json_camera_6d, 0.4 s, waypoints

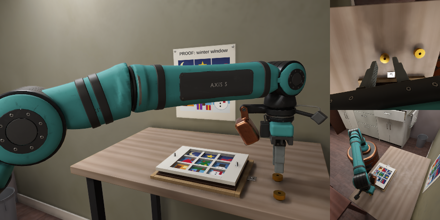R 295 142 616, 6 98 20, -32 21 -92, 35. Camera 326, -6 -98 -20
{"arm": {"position": [0.295, 0.142, 0.616], "rotation": [0.945, 0.008, -0.328, -0.322, 0.209, -0.923], "gripper": 0.035}}

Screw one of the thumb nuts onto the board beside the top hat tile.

{"arm": {"position": [0.297, 0.170, 0.622], "rotation": [0.945, 0.010, -0.327, -0.322, 0.207, -0.924], "gripper": 0.035}}
